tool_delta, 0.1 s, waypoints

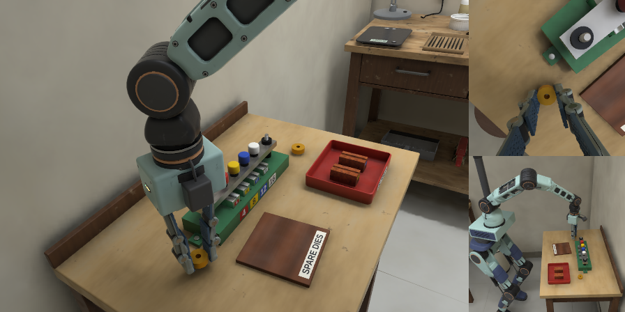R -85 427 376, 0 100 1, 84 -1 54, 27. Base. Camera 465, -4 56 83, 100 7 0

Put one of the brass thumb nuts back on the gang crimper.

R508505470500500490473 B500500500
